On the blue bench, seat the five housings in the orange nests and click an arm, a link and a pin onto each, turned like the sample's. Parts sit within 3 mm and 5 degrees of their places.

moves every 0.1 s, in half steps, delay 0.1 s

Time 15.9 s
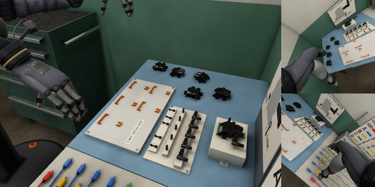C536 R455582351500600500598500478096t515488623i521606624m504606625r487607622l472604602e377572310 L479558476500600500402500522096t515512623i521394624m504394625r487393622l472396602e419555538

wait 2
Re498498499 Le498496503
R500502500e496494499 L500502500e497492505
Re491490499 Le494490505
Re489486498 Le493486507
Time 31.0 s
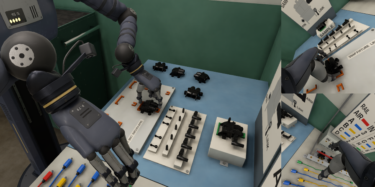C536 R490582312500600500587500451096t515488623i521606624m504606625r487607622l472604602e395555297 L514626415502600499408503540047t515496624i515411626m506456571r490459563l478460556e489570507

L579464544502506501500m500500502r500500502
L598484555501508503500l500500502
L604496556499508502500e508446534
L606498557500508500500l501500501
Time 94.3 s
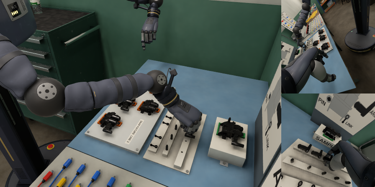C536 R547631380512599504588491453003t515533624i516556625m507545562r490542556l478541551e449574351 L512607510500600500533500594045t515494624i515412626m506456574r490460566l478461560e449540542

R491452506
R477434516
R449444536503498499500e487498469
R422470554504498501500e477510473
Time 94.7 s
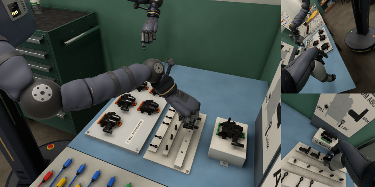C536 R539620385512599505588491453003t515533624i516556625m507545562r490542556l478541551e447573346 L512607510500600500533500594045t515494624i515412626m506456574r490460566l478461560e449540542

R408490564
R407500565503500502500
R407506565506500502500
R411514563506498502500
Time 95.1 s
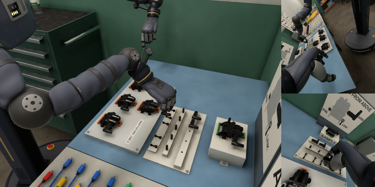C536 R519620399512599508588493453003t515533624i516556625m507545562r490542556l478541551e441578344 L512607510500600500533500594045t515494624i515412626m506456574r490460566l478461560e449540542

R432532546e478524507
R460546526
R485536512
hold
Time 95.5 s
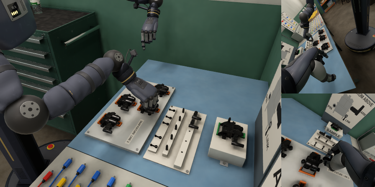C536 R512627404512599509588494454003t515533624i516556625m507545562r490542556l478541551e437583345 L512607510500600500533500594045t515494624i515412626m506456574r490460566l478461560e449540542

R500500500502500501500
hold
hold
R500502500501502503500
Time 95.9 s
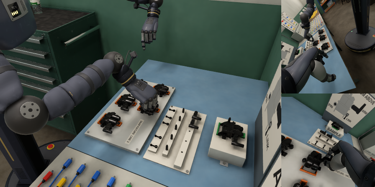C536 R512627404511599510589495454003t515533624i516556625m507545562r490542556l478541551e437583345 L511607510500600500533500594045t515494624i515412626m506456574r490460566l478461560e449540542

R502506501502502504500
R502506501502502504500
hold
R498504499
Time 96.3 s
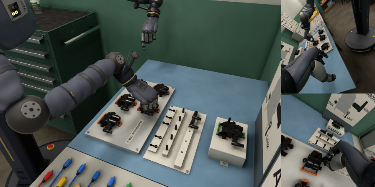C536 R512628405509599511588497452003t515533624i516556625m507545562r490542556l478541551e437583346 L512607510500600500533500594045t515494624i515412626m506456574r490460566l478461560e449540542

R498506499
R500508500
R500510500
R500510500
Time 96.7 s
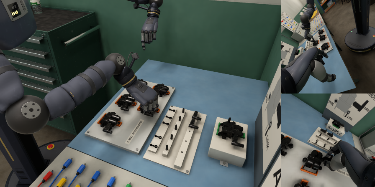C536 R512630404509599511588497452003t515533624i516556625m507545562r490542556l478541551e437583346 L512607510500600500533500594045t515494624i515412626m506456574r490460566l478461560e449540542

R500510500
R500506500
hold
hold
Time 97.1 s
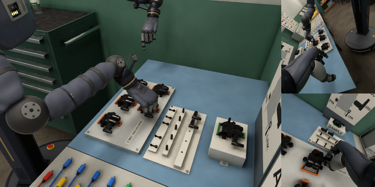C536 R512631405509599511588497452003t515533624i516557626m507545562r490542556l478541551e436584346 L512607510500600500533500594045t515494624i515412626m506456574r490460566l478461560e449540542

Rt501506499i501495499
Rt500499500i500499500
Rt500498500i500501500
Rt500497500i500502500
Rt500497500i499504500
Rt500496500i499507500m500500502r500499502l500499502
Rt500499500m500497504r501497503l500499504
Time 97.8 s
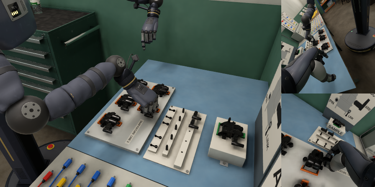C536 R512631404509599511588497452008t515529624i516560626m507545562r490542556l478541551e436584346 L512607510500600500533500594045t515494624i515412626m506456574r490460566l478461560e449540542

Rm500500505r500499506l500499503
Rm500498505r500500504l501499505
Rm499500507r500499503
R500496500r500500502l501499504
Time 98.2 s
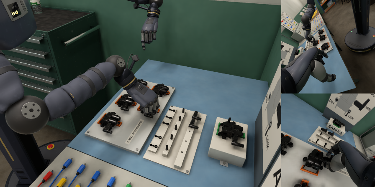C536 R512631404509599511588497452010t515529624i515565626m507543569r490540562l478540557e436584346 L512607510500600500533500594045t515494624i515412626m506456574r490460566l478461560e449540542

R498490499m500501504r500500502l500500502
R496482502r500500502
R493478507r500500502l500500501
R487482515m500500501
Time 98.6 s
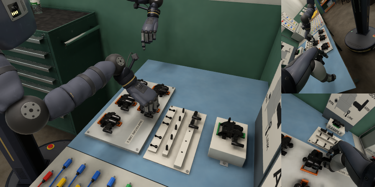C536 R511628405509599511588497453011t515529624i515565626m507544574r490540565l478539559e437583346 L512607510500600500533500594045t515494624i515412626m506456574r490460566l478461560e449540542

R478492521
R479498520
R490500510
R498500503
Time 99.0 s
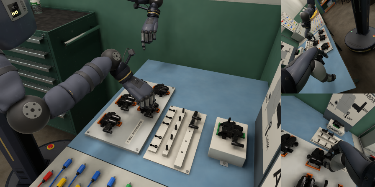C536 R508626408509599511588497452011t515529624i515565626m507543574r490540566l478539560e436584348 L511607510500600500533500594045t515494624i515412626m506456574r490460566l478461560e449540542

hold
hold
R504506498
R505514496
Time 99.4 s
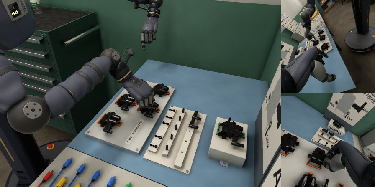C536 R508627408509599511588497452011t515529624i515565626m507543574r490540566l478539560e436584348 L512607510500600500533500594045t515494624i515412626m506456574r490460566l478461560e449540542

R504518498
R498520499
R497524501i499503500
R497528501e498502499
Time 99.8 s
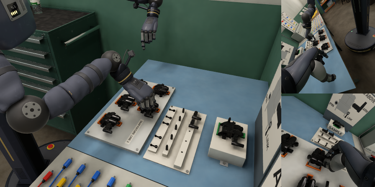C536 R509628408511599510588495452010t515529624i515563624m507543574r490540566l478539560e436585348 L511607510501600500533500594045t515494624i515412626m506456574r490460566l478461560e449540542

R497528501i499504501
hold
Ri499505502
hold
R496520499i499506502
R498494499i499507502
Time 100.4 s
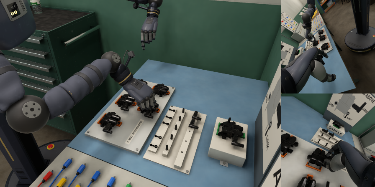C536 R509628408511599510588495453010t515529624i515564625m506544574r490540566l478539560e436584348 L511607510501600500533500594045t515494624i515412626m506456574r490460566l478461560e449540542

R512468493499500504500i499507502
R552462477499500502500i499503501 L503500499
R584476462496500499500i500498500e538466501
R599490454i501496499
